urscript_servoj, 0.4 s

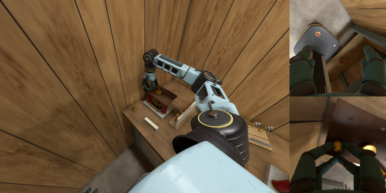R joints 57 68 -48 88 -102 100 -6, 481 -431 935, 0 0 -100, -93 -36 0, 18, tips 19 -17 130, 19 17 130, -19 6 127, -19 -6 127. L joints -42 12 0 132 -150 81 -40, 239 171 709, 11 -37 -92, 67 -65 35, 112, tips 19 66 131, 19 -66 131, -19 -66 131, -19 66 131. Torso joints 671. Base. Head -42 45. Camera 112 -55 1374, 53 -47 -71, -67 -74 0
servoj([0.9869, 1.1830, -0.8305, 1.5438, -1.7856, 1.7508, -0.1074]) # right
rq_move(214) # right
set_thumb([0.019, -0.017, 0.130]) # right
set_index([0.019, 0.017, 0.130]) # right
set_middle([-0.019, 0.006, 0.127]) # right
set_ring([-0.019, -0.006, 0.127]) # right
servoj([-0.7274, 0.2039, -0.0009, 2.3115, -2.6214, 1.4128, -0.6966]) # left
rq_move(0) # left
set_thumb([0.019, 0.066, 0.131]) # left
set_index([0.019, -0.066, 0.131]) # left
set_middle([-0.019, -0.066, 0.131]) # left
set_ring([-0.019, 0.066, 0.131]) # left
set_torso([0.671])
set_base([0.000, 0.000, 0.0000])
set_head([-0.7314, 0.7838])

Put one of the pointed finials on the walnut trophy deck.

servoj([0.9944, 1.1117, -0.8001, 1.4654, -1.8476, 1.7726, 0.7576]) # right
rq_move(248) # right
set_thumb([0.019, -0.004, 0.126]) # right
set_index([0.019, -0.003, 0.122]) # right
set_middle([-0.019, -0.002, 0.124]) # right
set_ring([-0.019, 0.001, 0.124]) # right
servoj([-0.7268, 0.2037, -0.0016, 2.3115, -2.6222, 1.4133, -0.6959]) # left
set_base([0.000, 0.000, -0.0001])
